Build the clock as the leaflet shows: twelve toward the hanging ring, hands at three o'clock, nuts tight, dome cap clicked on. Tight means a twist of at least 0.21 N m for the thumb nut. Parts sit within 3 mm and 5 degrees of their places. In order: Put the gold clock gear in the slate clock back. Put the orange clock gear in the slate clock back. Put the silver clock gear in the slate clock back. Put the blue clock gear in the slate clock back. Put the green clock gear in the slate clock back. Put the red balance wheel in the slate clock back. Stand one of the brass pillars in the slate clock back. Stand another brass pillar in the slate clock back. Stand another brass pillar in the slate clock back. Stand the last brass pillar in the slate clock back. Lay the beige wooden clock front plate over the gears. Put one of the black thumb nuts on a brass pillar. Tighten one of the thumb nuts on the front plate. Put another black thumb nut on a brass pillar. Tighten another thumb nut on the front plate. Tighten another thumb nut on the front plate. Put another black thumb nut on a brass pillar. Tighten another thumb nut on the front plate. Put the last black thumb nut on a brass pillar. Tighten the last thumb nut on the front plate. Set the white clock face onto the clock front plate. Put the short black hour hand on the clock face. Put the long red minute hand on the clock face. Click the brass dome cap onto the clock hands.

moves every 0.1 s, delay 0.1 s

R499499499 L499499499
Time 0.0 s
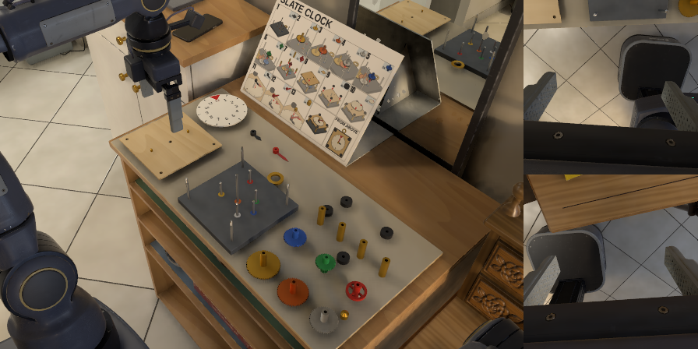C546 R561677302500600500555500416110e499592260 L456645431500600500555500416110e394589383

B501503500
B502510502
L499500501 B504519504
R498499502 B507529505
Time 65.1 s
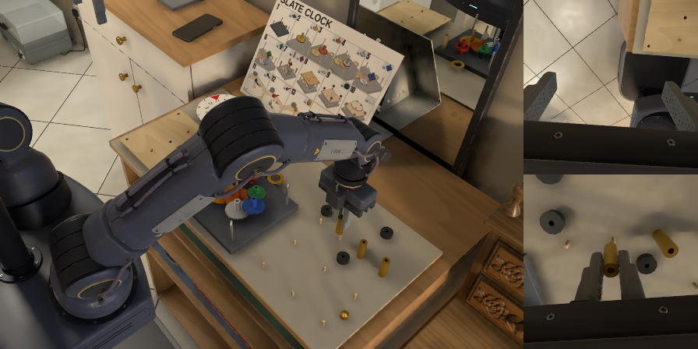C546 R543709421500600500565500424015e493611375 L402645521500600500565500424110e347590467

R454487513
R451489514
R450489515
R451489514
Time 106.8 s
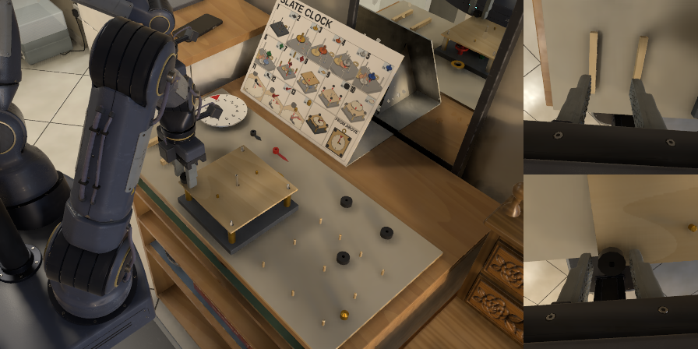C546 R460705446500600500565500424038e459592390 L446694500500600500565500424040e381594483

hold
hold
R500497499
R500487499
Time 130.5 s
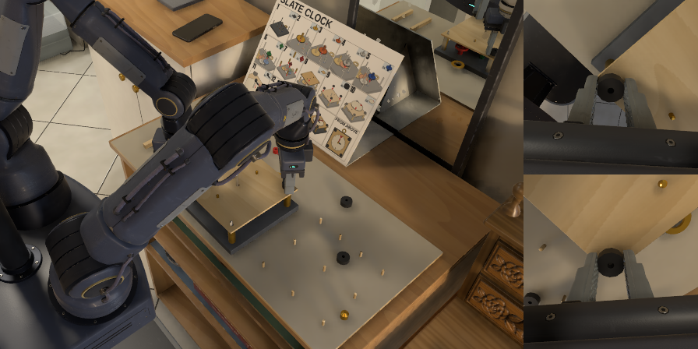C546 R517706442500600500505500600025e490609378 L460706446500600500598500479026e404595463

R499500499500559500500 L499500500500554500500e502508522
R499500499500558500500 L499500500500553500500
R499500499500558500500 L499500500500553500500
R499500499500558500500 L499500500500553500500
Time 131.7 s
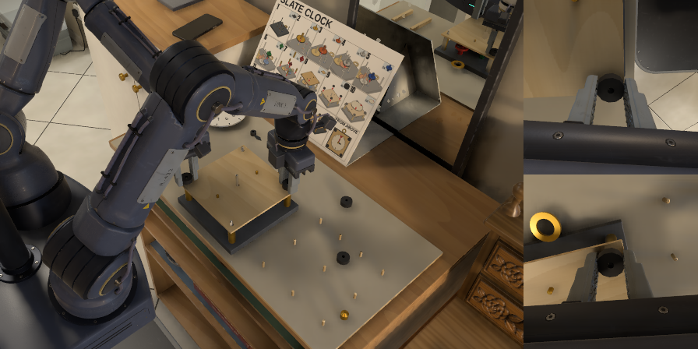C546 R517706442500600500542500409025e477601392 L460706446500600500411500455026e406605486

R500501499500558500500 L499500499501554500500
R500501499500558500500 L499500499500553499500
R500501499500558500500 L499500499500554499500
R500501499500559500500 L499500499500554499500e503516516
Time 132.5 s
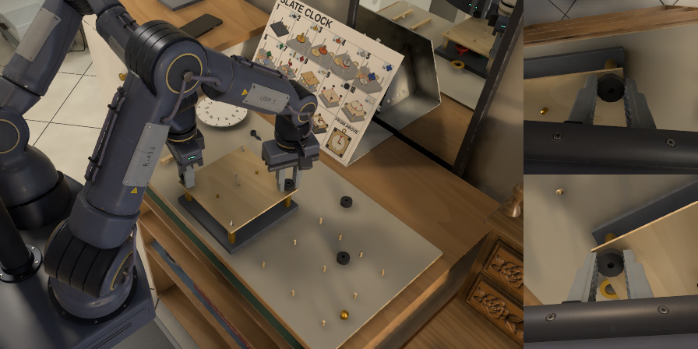C546 R517706442500600501403500476025e467600403 L460706446500600500461500592026e409618498

R500500499500531500514 L499500499500530500514
R500500499500517500509 L499500499500516500508
L499500499500505500500
R499500499
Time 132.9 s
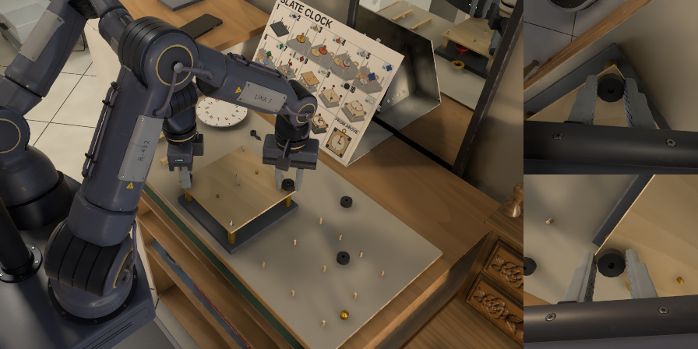C546 R517706442500600501401500516038e463600407 L460706446500600500498500600031e410621501

hold
hold
R499499500500496500500 L499499500500496500500
R499500500500476500500 L499499500500477500500e498496498
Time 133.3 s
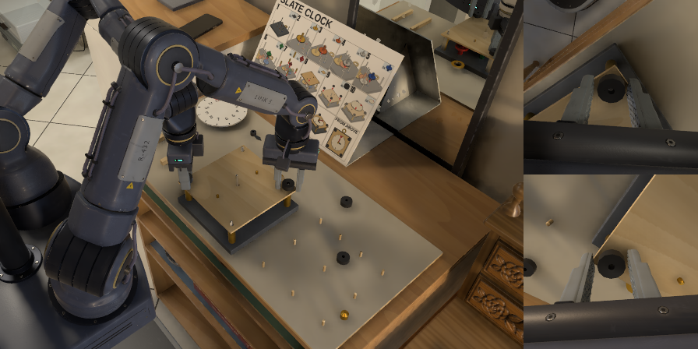C546 R517706442500600501401500515034e463600408 L460706446500600500497500600034e410621501

R499500499500453500500 L499500499500457500500
R499499499500443500500 L499500499500449500500
R499499500500442500500 L499499499500447500500
R499499500500443500500 L499499500500447500500
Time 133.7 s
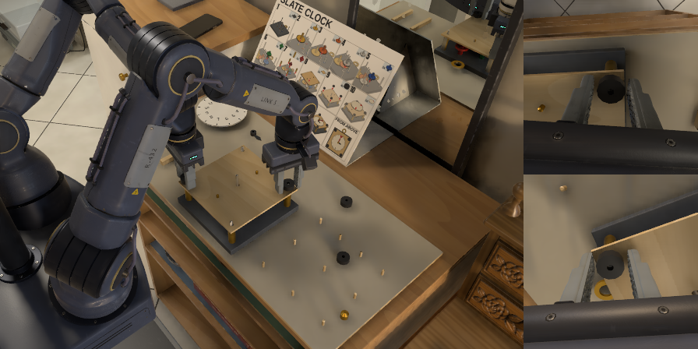C546 R517706442500600500414500448034e467600403 L460706446500600500439500579034e409617497

R500499500500442500500 L500499500500446500500e497488489
R500499500500442500500 L500499500500446500500
R499499499500441500500 L499500500500446500500
R499499499500441500500 L499500499500446500500
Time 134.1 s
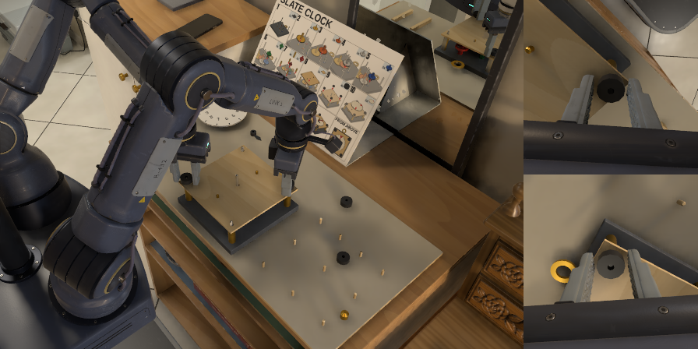C546 R517706442500600500485500401034e473600397 L460706446500600500400500509034e408611492

R499499499500441500500 L499499499500446500500
R499500500500443500500 L499499500499447500500
R499500500500442500500 L499499500499446500500
R499499500500443500500 L499499500500447500500
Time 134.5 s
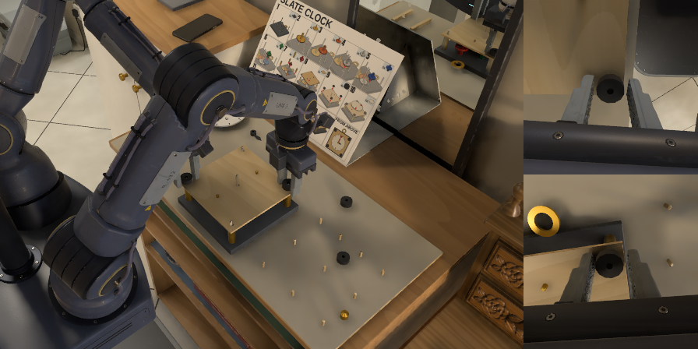C546 R517706442500600500568500426034e478602391 L460706446500600499425500433034e406605485

R499499499500442500500 L499499499500447500500e499492486
R499499499500441500500 L499500499500446500500
R499499500500441500500 L499500500500446500500
R499499500500443500500 L499499500500447500500
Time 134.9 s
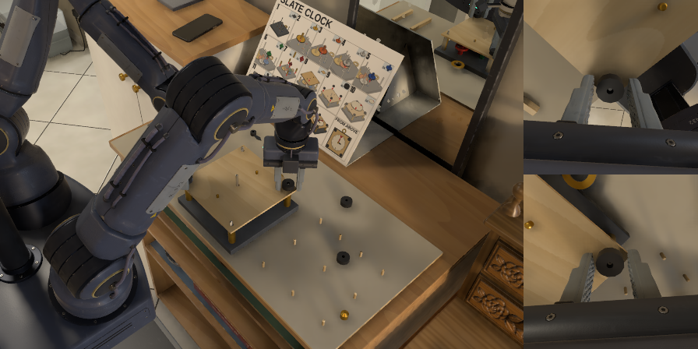C546 R517706442500600500600500506034e483604386 L460706446500600500497500400034e405601478

R499500500500441500500 L499499500499446500500
R499500500500442500500 L499499500499447500500
R499499500500442500500 L499499500500447500500
R499499500500442500500 L499499499500446500500
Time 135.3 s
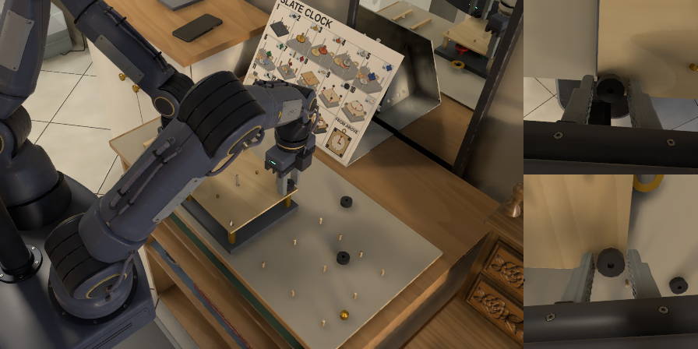C546 R517706442500600500558500581034e487606382 L460706446500600500571500430034e404597470

R499500500500442500500 L499500499500447500500e500496486
R499500500500441500500 L499500500500446500500
R499499500500445500500 L499500500499449500500
R499499499500455500500 L499499500499458500500
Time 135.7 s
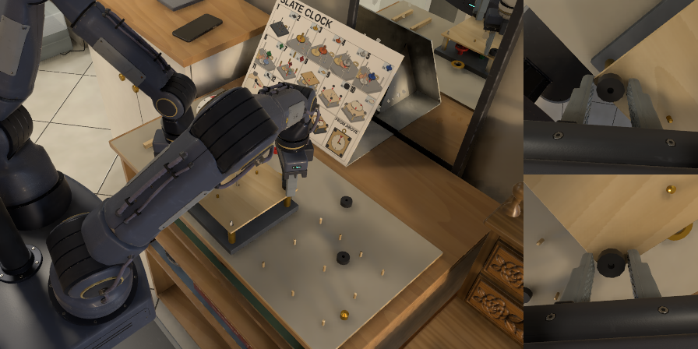C546 R517706442500600500474500597034e492610378 L460706446500600500600500504034e404595463

R499499500500470500466 L499499500500471500466
R499499500500485500500 L499500500500485500500
L498500500500495500500
hold
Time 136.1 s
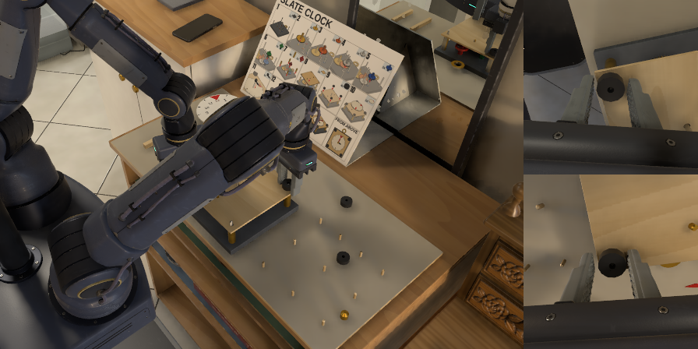C546 R517706442500600500439500579034e494612376 L460706446500600499591500541033e404594458

R498499500501500499500 L499499500
R499499499500500499500
hold
hold
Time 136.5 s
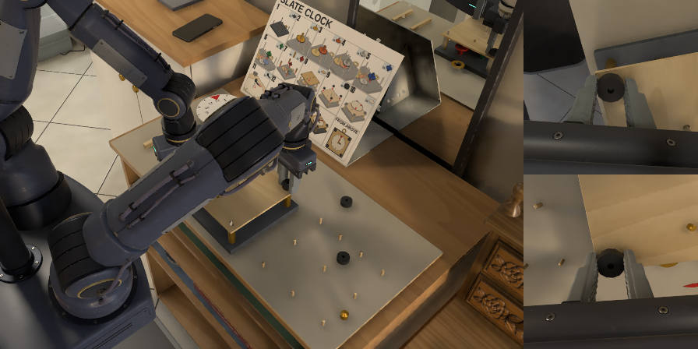C546 R517706442500600501439500579025e494612376 L460706446500600500591500541027e404594458

R499499499500524500500 L499499500500523500500
R499499499500549500500 L499499500501546500500
R499499499500558500500 L499499500501553499500
R499499499500559500500 L499499500500554499500
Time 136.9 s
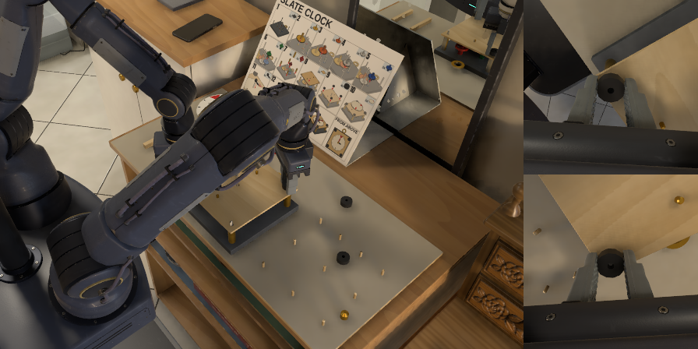C546 R517706442500600501482499598025e492610377 L460706446500600500600500497027e404595461

R499499499500558500500 L499499500500554500500
R499499499500559500500 L499499500500554500500
R499499499500559500500 L500499500500554500500e502508521
R499499499500558500500 L500499500500554500500
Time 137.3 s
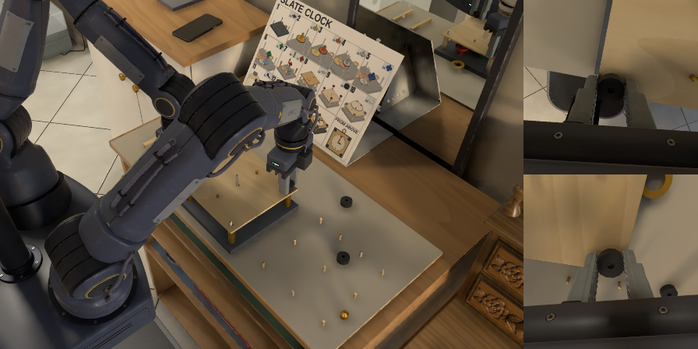C546 R517706442500600500564499577025e488607381 L460706446500600500567500426027e404597469

R499499499500559500500 L500499500500554499500
R499499499500558500500 L500499500500553499500
R499500499500557500500 L500499500500553500500
R499500499500558500500 L500499499500554500500
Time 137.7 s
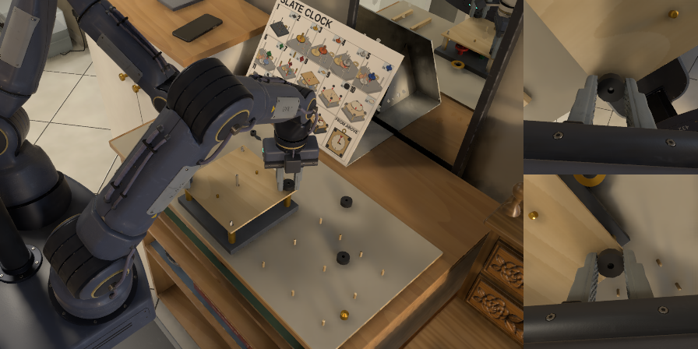C546 R517706442500600500600500498025e483604385 L460706446500600500491500400027e405600477

R499500499500559500500 L500499499500554499500
R500500499500558500500 L500499499500553499500e504512519
R500500499500558500500 L500499499500554499500
R500500499500558500500 L500499499500554499500
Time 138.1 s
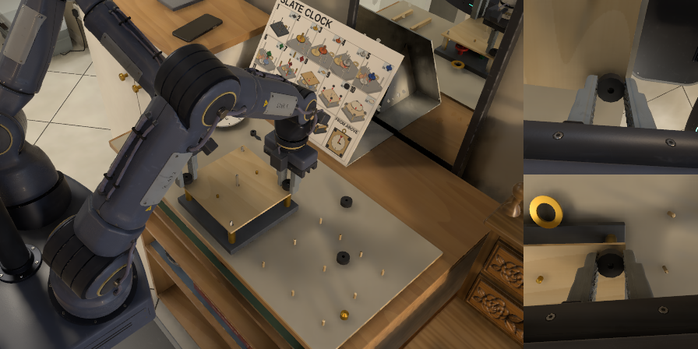C546 R517706442500600500562500421025e479602390 L460706446500600500421500438027e406605484

R500500499500559500500 L500499498500554499500
R500500499500559500500 L500499498500555499500
R500500499500557500500 L500499498500553499500
R500500499500559500500 L499499498500554499500
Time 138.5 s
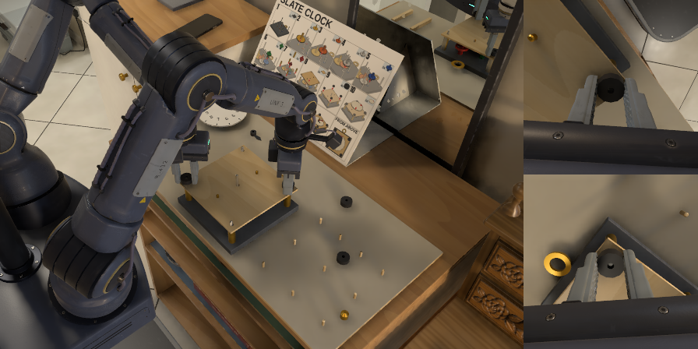C546 R517706442500600500479500402025e474600396 L460706446500600500401500516026e408610491

R500500499500559500500 L499499498500555499500e504517516
R500500499500558500500 L499499498500555499500
R500500499500559500500 L499499498500554500500
R500500499500555500500 L498500498500551500500
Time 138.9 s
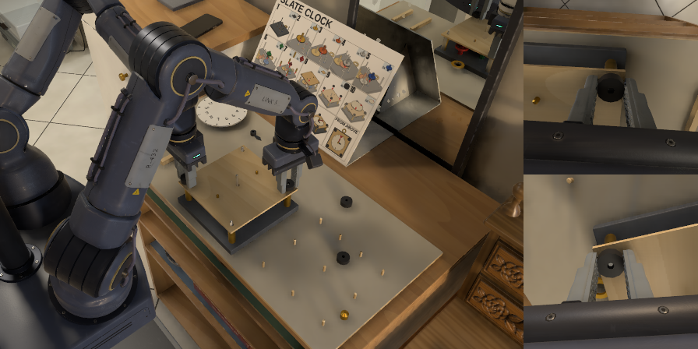C546 R517706442500600501410500456025e468600402 L460706446500600500445500584026e409616497

R500500499500544500500 L498499499500542500500
R500499499500531500515 L498499499500530500515
R500499499499516500509 L498499499500516500508
hold
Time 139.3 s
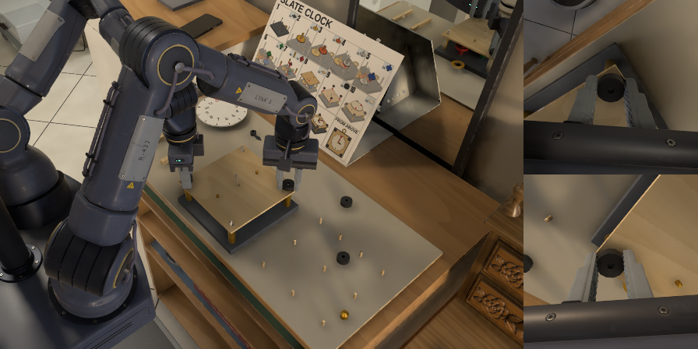C546 R517706442500600501401500513025e464600408 L460706446500600500498500600027e410621501

hold
R499500499500500500500
hold
R499499499500495500500 L499500499500496500500
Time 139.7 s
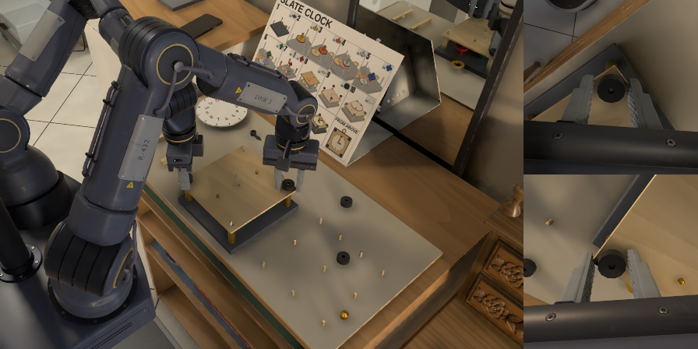C546 R517706442500600501401500516034e463601408 L460706446500600500500500600034e410621501

R499499500500475500500 L499500499500477500500e499497497
R499500500500454500500 L499500500500457500500
R499499499500444500500 L499499500500448500500
R499499499500441500500 L500499499500446500500
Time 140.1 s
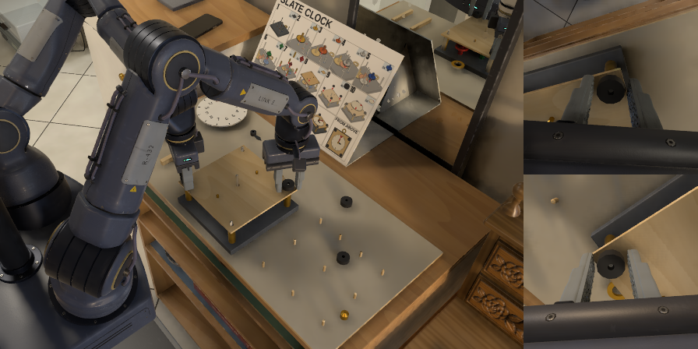C546 R517707442500600500405500469034e466600405 L460706446500600500457500590034e410619499

R499499500500442500500 L500499499499446500500
R499499500500442500500 L499499500499447500500e497488490
R499499500501443500500 L499499500500448500500
R499499499500442500500 L499500500500446500500
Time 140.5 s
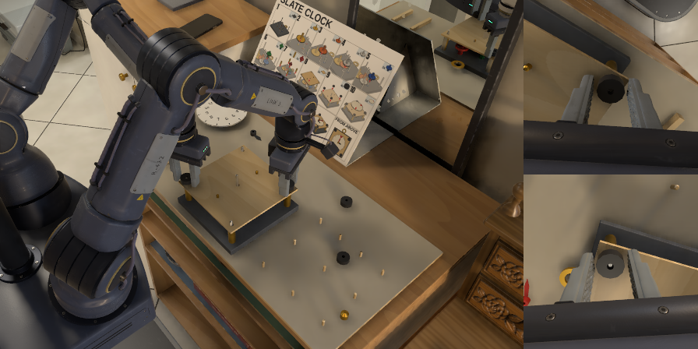C546 R517706442500600500465500406034e472600398 L460706446500600499405501531034e408612494

R499499499500442500500 L499500499500446500500
R499499500500441500500 L499499500500446500500
R500499499500441500500 L499499500499446500500
R499500499500442500500 L499499499499446500500
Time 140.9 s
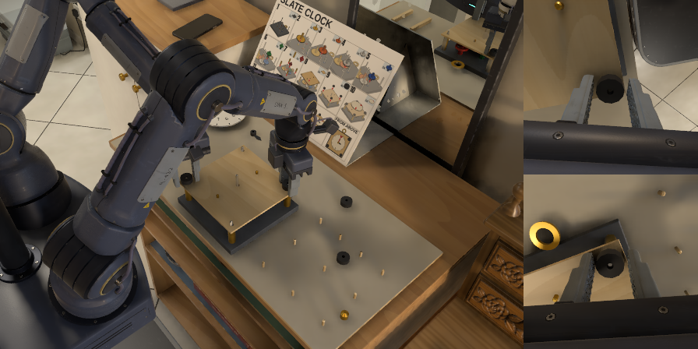C546 R517706442500600500551500414034e477601392 L460706446501600500413501451034e407606487

R499500500500443500500 L499499499500447501500e499493487
R499499500500442500500 L500499500500447501500
R499499500500443500500 L499500500500448500500
R499499500500441500500 L499499500500446500500
